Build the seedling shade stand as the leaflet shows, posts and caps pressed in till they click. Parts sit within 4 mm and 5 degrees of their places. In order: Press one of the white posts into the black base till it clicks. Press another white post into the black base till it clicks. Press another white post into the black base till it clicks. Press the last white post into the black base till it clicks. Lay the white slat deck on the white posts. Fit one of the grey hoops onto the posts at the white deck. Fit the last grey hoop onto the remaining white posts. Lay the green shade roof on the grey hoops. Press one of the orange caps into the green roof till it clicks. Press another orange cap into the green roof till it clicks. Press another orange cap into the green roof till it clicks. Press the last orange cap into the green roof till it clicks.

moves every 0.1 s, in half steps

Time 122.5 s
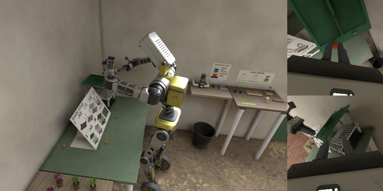C534 R448708661426516435448547571036e552672676 L433706603484597520580500560017e450661521

hold
hold
L499506498
L499510498
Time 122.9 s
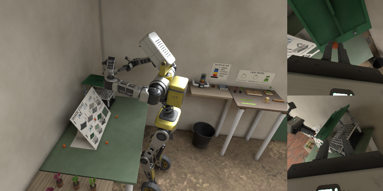C534 R448708661426516435448547571036e552672676 L433706603484597520580500560017e450661520

L499512498
L500512500
L500512500
L500512500
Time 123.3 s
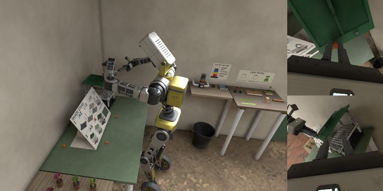C534 R448708661426516435448547571036e552672676 L433709603484597520580500560017e450662520

L500512500
L500510500500500500510
hold
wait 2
L500498500
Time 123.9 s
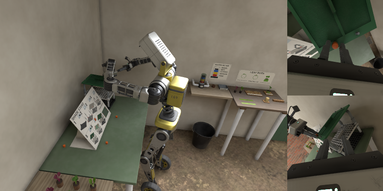C534 R448708661426516435448547571036e552672676 L433710602484597520580500560027e450663520

L496482506
L492470511
L494478510
L497494504
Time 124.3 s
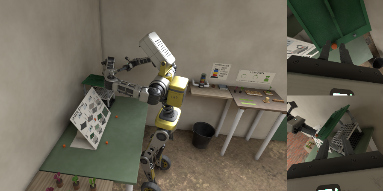C534 R448708661426516435448547571036e552672676 L432706604485597520580500560027e451662522

hold
L500502500500500500473
hold
hold
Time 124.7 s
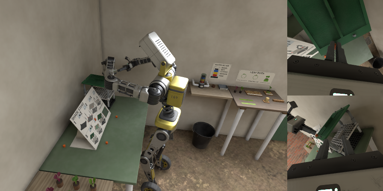C534 R448708661426516435448547571036e552672676 L432706604485597520580500560000e451662522

hold
hold
L500510500
L499520498
L497526499
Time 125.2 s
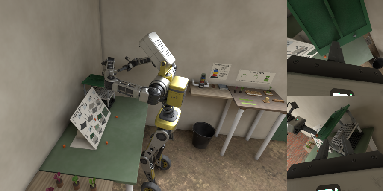C534 R448708661426516435448547571036e552672676 L432707604484597521580500560000e451662522

L497534499
L496542500
L496550500
L497552499
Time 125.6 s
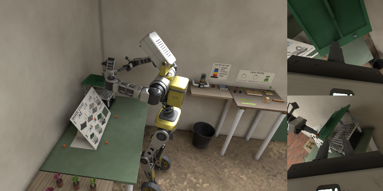C534 R448707661426516435448546571036e552672676 L431708604483596522580500560000e450663522

hold
hold
L497536499496500497500
L500522500499500498500
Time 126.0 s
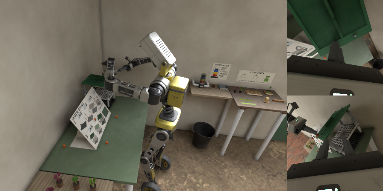C534 R448708661426516435448547571036e552672676 L432708604483596522580500560000e450663522

L498510501e499498498
L497496499500500500538e500488496
L495472494504494504500
L489450483508488507500
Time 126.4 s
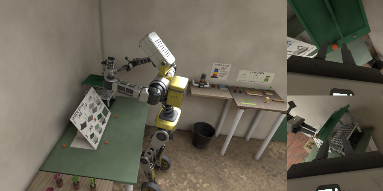C534 R448708661426516435448547571036e552672676 L431704603481595524578500562038e450661520

L477436458513482507500
L465436435517478507500
L457444419516478505500
L456454413515482504500
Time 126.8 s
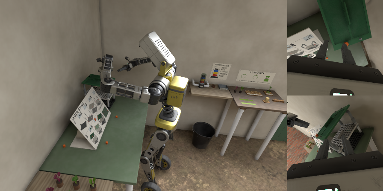C534 R448708661426516435448547571036e552672676 L423691589472591530568496573038e448657505

L455462411513484503500e501492408
L454468409510486502500
L453472407508488503500
L452478405508488503500
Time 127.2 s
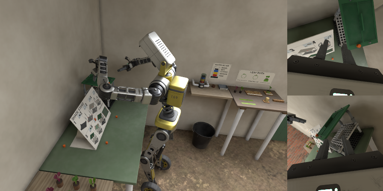C534 R448708661426516435448547571036e552672676 L413684569467588535560491579038e449657486

L452482405507490501500
L452486405507492501500
L452488405508492503500e525510429
L453492403506492504500e528506432
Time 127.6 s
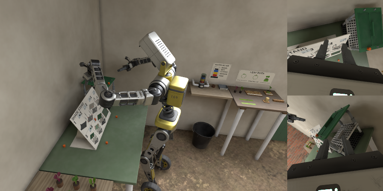C534 R448708661426516435448547571036e552672676 L403681549464585538555487582038e453659470

L453496403506494504500
L451502404504494504500
L451506404504496504500
L451508404504496504500
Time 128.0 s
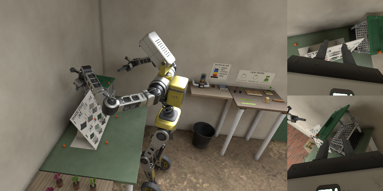C534 R448708661426516435448547571036e552672676 L393682528460583540553485584038e459662457

L452514405504498504500
L452518405503498505500
L452526405504498507500
L455530406502500508500e524510472
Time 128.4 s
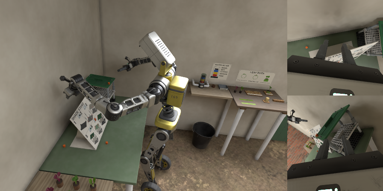C534 R448708661426516435448547571036e552672676 L383686507456579542552485584038e465666450

L456536408502500508500e517506480
L456540413502500508500
L457548414500502509500
L459552418500502509500
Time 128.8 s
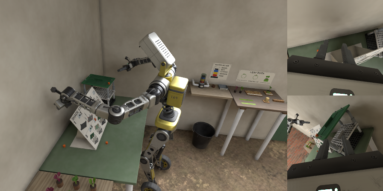C534 R448708661426517435448547571036e552672676 L373695489452576543554488583038e468668447

L462562421499502507500
L465568426497502508500
L468578433496502509500
L472584440496502509500
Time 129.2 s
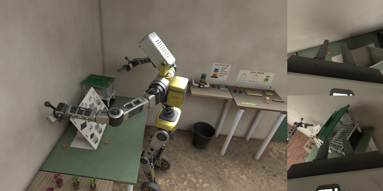C534 R448708661426516435448547571036e552672676 L366711473448574542556492582038e467673447

L477592451497502508500
L483598462497502508500
L492602475496500506500e493536517
L499604489496500506500e496536515
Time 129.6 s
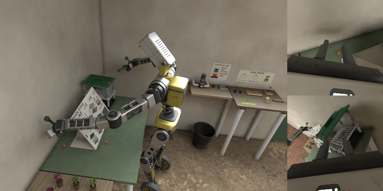C534 R448708661426517435448547571036e552672676 L363732466445572542557497582038e465681451

L509604504496500504500
L517604521494500501500
L525596537
L531588547496500497500
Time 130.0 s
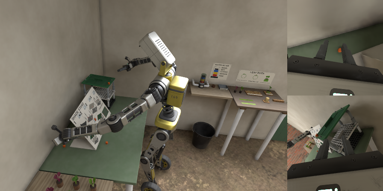C534 R448708661426516435448547571036e552672676 L367754471444573539557500582038e466690453

L529568544
L522546534
L512524519499498498500
hold
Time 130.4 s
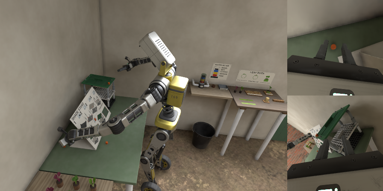C534 R448708661426516435448547571036e552672676 L371762477445574538557500582038e468693452

hold
hold
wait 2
L500522500
L499542498
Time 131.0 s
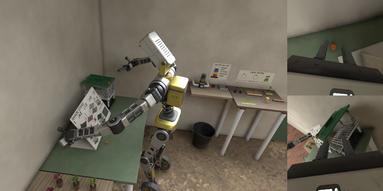C534 R448708661426516435448547571036e552672676 L371763477445574538557500582038e467694453

L500546500
L500534500
L502518499
L500506500
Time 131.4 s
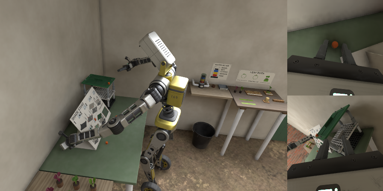C534 R448708661426517435448547571036e552672676 L371771477445574538557500582038e466699458

hold
L500500500500500500462
hold
L500500500
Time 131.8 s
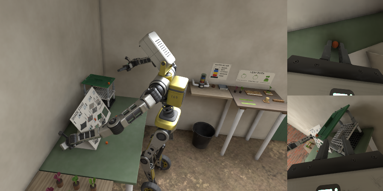C534 R448708661426516435448547571036e552672676 L371771477445574538557500582017e466699458

hold
hold
hold
L504476491500504500500
L510452479500506500500e508464462
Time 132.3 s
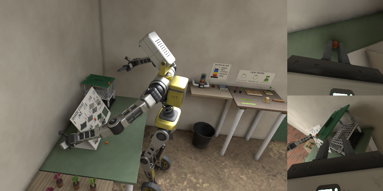C534 R447708661426517435448547571036e552672676 L372768476445574539558500581017e467698456

L519432454500512500500
L532426439500518500500
L538418434500524500500
L541416439502528499500
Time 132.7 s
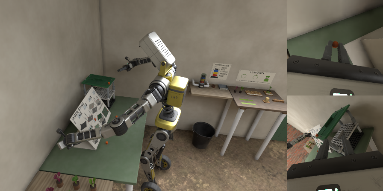C534 R448708661426516435448547571036e552672676 L378752463451574546569500572017e472688445

L543412447502530499500
L545408455503532501500
L548404471503536501500
L553402485503540501500
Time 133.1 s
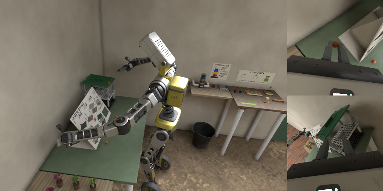C534 R448708661426516435448547571036e552672676 L388731455464573558585500553017e477681439

L555402508503542501500
L556404527505542502500
L554412549505542502500
L550420564504540500500
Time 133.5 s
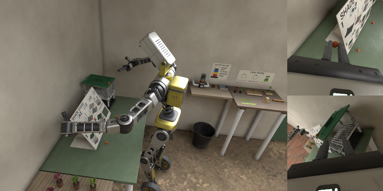C534 R448708661426516435448547571036e552672676 L400712462482571568597500525017e481675436

L547430579503536501500
L545440589503532501500
L542450596504530503500
L535458601504526503500e492494502
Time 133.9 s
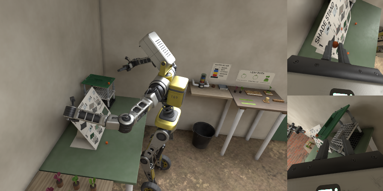C534 R448708661426516435448547571036e552672676 L409699481498570571600502502017e482673435

L533466605503522501500
L531470605502518499500
L529476606500516500500
L525478608501514502500
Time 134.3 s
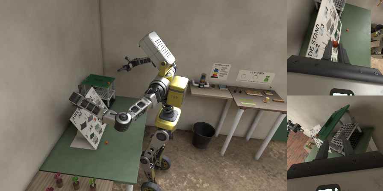C534 R448708661426516435448547571036e552672676 L416693504507570571599502488017e478673438

L524484609501512502500
L524488609501510502500
L524490609498510501500e457508540
L522492610498508501500e454502546
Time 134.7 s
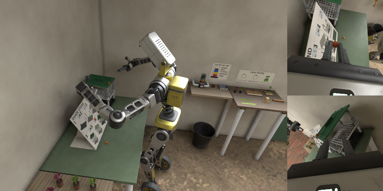C534 R448708661426517435448547571036e552672676 L421691528512570570598503481017e469675445

L520496611498508501500
L519500609498506501500
L519502609498506501500
L519502609
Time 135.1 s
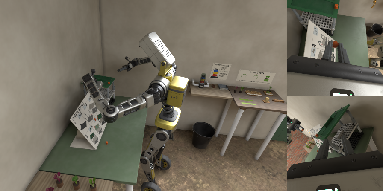C534 R448708661426517435448547571036e552672676 L426691551515572568597503476017e459677458

L517504610497504499500e460498572
L517506610497504499500
L517510610497504499500
L517514610496502502500
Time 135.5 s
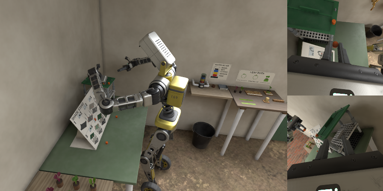C534 R448708661426517435448547571036e552672676 L429693575517573566596501473017e451677475

L515514609496502502500
L517516608497504499500e483494596
L517520608497504499500e491494597
L517522608498504501500e497494600
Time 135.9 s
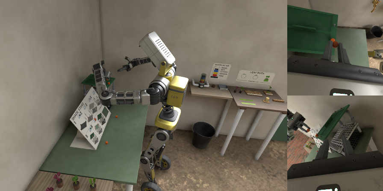C534 R448708661426517435448547571036e552672676 L433696599519575563595501470017e447676496

L517528605496508502500e507500602
L519532600496510502500e514500603
L517534579498510501500e516504581
L513530552500510500500
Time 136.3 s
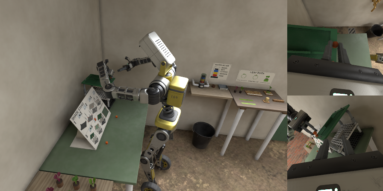C534 R448708661426516435448547571036e552672676 L437703618523576560593500463017e449676517

L507518523
L504506507
L500500500500500500500
hold
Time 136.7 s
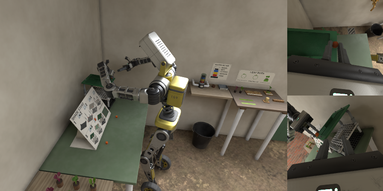C534 R448708661426516435448547571036e552672676 L437705620525576560592500461017e450676521

hold
L497504499505500497500
L496508497509500495500
L496514496507500496500
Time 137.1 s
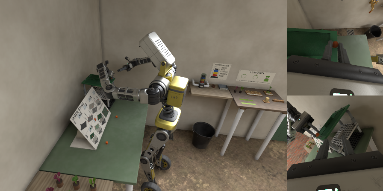C534 R448708661426516435448547571036e552672676 L437706619526573563592500461017e450678520

L497512499
L500512500
L501512502
L500512500
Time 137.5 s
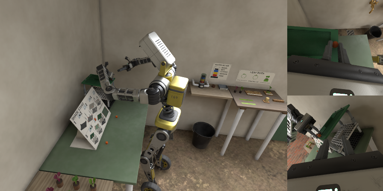C534 R448708661426516435448547571036e552672676 L437708619526573563592500461017e450680519

L500512500
hold
hold
hold
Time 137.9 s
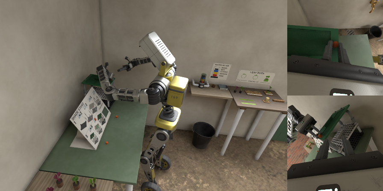C534 R448708661426516435448547571036e552672676 L437709619526573563592500461017e450681519

L500502500500500500510
hold
L500500500
hold
L502488504
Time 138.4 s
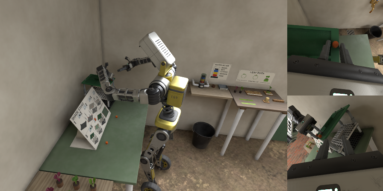C534 R448708661426516435448547571036e552672676 L437710619526573563592500461027e450681519

L505472509
L505470511
L502486508
L499500503
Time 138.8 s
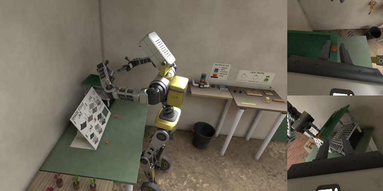C534 R448708661426516435448547571036e552672676 L438705621526573563592500461027e451679521

hold
L500500500500500500473
L500500500
hold
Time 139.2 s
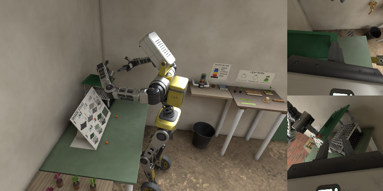C534 R448708661426516435448547571036e552672676 L437705621526573563592500461000e451679521

hold
L500502500
L500510500
L500518500
L500524500
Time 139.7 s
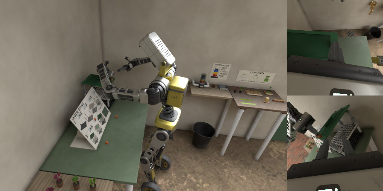C534 R448708661426516435448547571036e552672676 L437706621526573564592500461000e451680521

L498536501
L498544501
L498552501
hold
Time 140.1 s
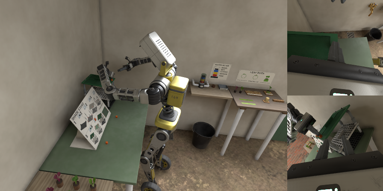C534 R448708661426516435448546571036e552672676 L438707622526570566592502461000e451681521

L496552496
hold
hold
L498536496491500500500
